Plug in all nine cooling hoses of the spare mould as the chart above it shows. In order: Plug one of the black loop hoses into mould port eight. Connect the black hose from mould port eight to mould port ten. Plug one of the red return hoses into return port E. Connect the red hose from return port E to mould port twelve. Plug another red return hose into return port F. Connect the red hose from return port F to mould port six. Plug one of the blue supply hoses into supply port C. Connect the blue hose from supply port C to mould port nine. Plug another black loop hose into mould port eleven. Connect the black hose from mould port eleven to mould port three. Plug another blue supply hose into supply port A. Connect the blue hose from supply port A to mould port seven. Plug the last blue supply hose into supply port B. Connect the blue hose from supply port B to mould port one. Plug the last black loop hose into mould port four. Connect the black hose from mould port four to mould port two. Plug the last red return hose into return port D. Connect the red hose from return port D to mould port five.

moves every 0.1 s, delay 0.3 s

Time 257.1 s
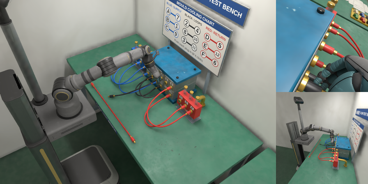C546 R530765532519594529539520410010t510530603i520553605m504552605e460698483

R500499499500500500500
R498499498
R498499498t504517493i498489497m500490496
Rt501506498i499496499m500497499
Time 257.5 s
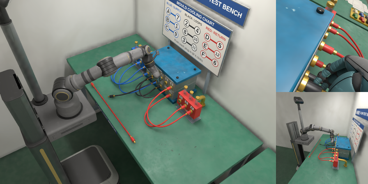C546 R530765532519594529539520410010t510530603i521553605m505552605e460698483

Rt499500500i500501500m499501500
Rt499499500i500501500m499501500
Rt499499500i500502500m499502500
Rt499498500i500502500m500502500
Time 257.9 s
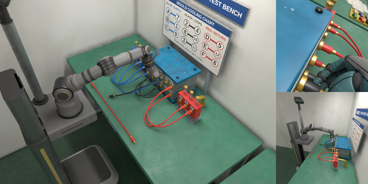C546 R529765532519594529539520410011t511529603i521553605m505553606e460696482

R500500499t500494500i499506500m500506500
Rt501493500m501504499
Ri499502500
Rt502496501
R500497499
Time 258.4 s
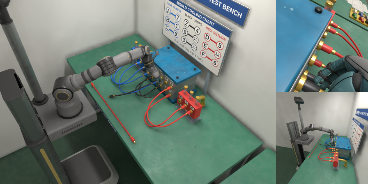C546 R529765531519594529539520410021t510525604i521558605m504558606e460696482

R498486496
R494473491
R484466483
R473467477
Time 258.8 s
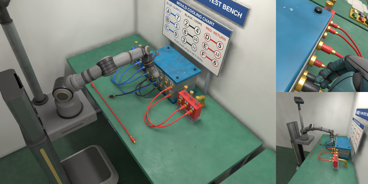C546 R529764531519594529539520410027t512520605i520559605m505559605e460696482

R462475472
R455484470e470463468
R452491468e466465470
R452495469e463468475
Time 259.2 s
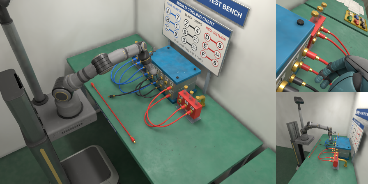C546 R523753525520594529539520410027t512519605i520559605m505559605e455687476

R457497472
R465498478
R479499486
hold
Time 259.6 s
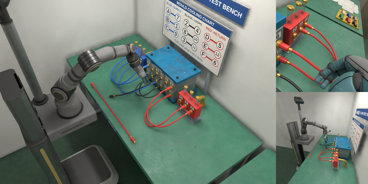C546 R506750514520593529539520410027t512519605i520559605m505559605e443674465

hold
hold
hold
R500501501501500500500
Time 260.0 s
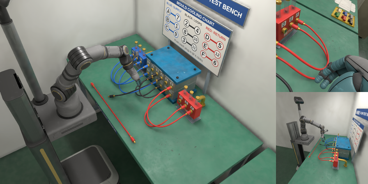C546 R498749510520594529539520410027t512519605i520559605m505559605e434668462

R500504504504501499500
R500508509508502499500
R500513514513504498500e500499501
R498516519519505498500e498498502
R496518523524507498500e496497502
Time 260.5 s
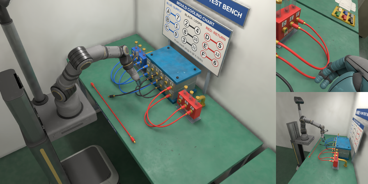C546 R498750510520593530538521410027t512519605i520559605m505559605e434668462

R494519527529508499500e497498500
R494516532532506499500e498499500
R497509539531496497500e499500500
R499498548529480492500e501501501
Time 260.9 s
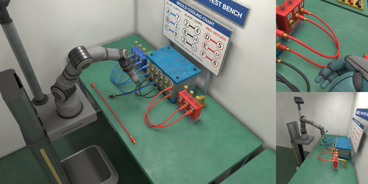C546 R498755517524584548534539414027t512519605i520559605m505559605e434667462

R495490553526467487500
R484484555525458484500
R469480553523450482500
R457478548516437473500
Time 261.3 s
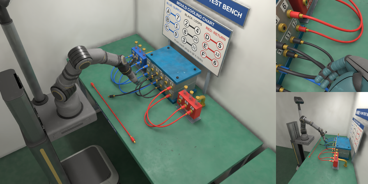C546 R497758532525560576539566436027t512519605i520559605m505559605e434668463

R452482537507427461500
R451491522502423450500
R453501507501424447500
R456510495502428450500
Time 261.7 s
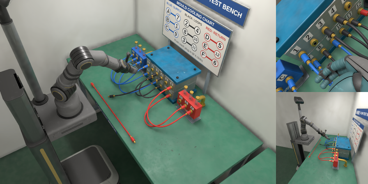C546 R489752550491537593572566481027t512519605i520559605m505559605e436669463

R462515485502433455500
R469519478503439461500e509506506
R477519474503446467500
R484518474503454474500
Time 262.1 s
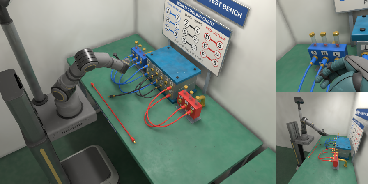C546 R468750556441561553572511568027t512519605i520559605m505559605e441672463

R490515477502462480500
R495511482501472485500
R497507488501482491500
R499503494500491495500
